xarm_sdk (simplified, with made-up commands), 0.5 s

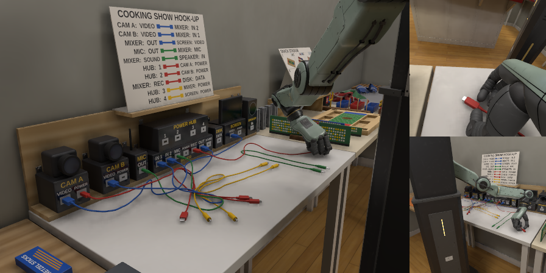R -235 -522 -1, -36 -6 -93, -8 100 -3, 7, tips 23 38 129, 24 75 130, 8 53 89, -14 48 80. Base. Camera 624 500 426, -33 -90 -27, -94 35 -1
arm.set_servo_cartesian([-234.6, -521.7, -1.1, -178.0, -21.3, -176.1])
arm.set_gripper_position(52)
arm.move_thumb(22.6, 37.8, 128.6)
arm.move_index(23.8, 75.2, 130.3)
arm.move_middle(8.3, 52.7, 89.1)
arm.move_ring(-13.7, 48.2, 79.5)
base.move(0.0, 0.0, 0.0)

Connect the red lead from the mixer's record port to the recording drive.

arm.set_servo_cartesian([-234.7, -521.7, -1.2, -178.0, -21.2, -176.1])
arm.set_gripper_position(0)
arm.move_thumb(23.3, 48.5, 124.4)
arm.move_index(25.5, 63.9, 126.2)
arm.move_middle(8.3, 52.7, 87.6)
arm.move_ring(-13.7, 48.7, 78.1)
